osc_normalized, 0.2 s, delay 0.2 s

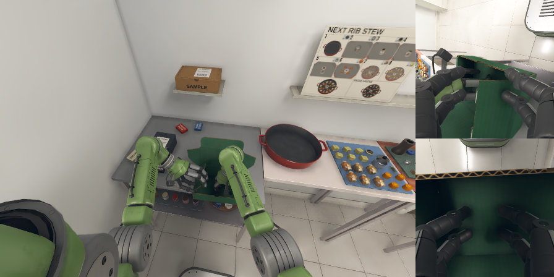R 490 -6 18, 1 0 -100, -2 100 0, 35, tips 18 -26 147, 18 26 146, -18 26 147, -18 -26 147. L 430 112 131, -9 -72 -69, -14 70 -70, 54, tips 18 35 147, 18 -35 147, -18 -35 147, -18 34 146. Base. Camera 107 15 754, 68 12 -72, 18 -98 0

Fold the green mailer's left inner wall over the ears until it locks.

[0.000, 0.000, 0.000, 0.000, 0.000, 0.000, 0.22, 0.000, 0.000, 0.000, 0.000, 0.000, 0.000, 0.000, 0.000, 0.000, 0.000, 0.000, 0.000, 0.013, 0.153, 0.015, 0.085, -0.025, -0.010, 0.14, 0.000, 0.000, 0.000, 0.000, 0.000, 0.000, 0.000, 0.000, 0.000, 0.000, 0.005, 0.006, 0.000, 0.000, 0.000]
